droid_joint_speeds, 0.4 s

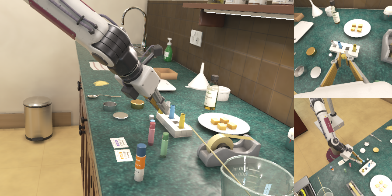R joints 15 38 86 -118 -36 -92, 747 -45 83, 63 37 -68, 51 -86 1, 14. Camera 484 -735 359, 28 90 -32, 96 -27 9

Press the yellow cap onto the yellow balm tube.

[0.00, 0.39, -0.96, -0.67, -0.60, 0.57, 1.00]
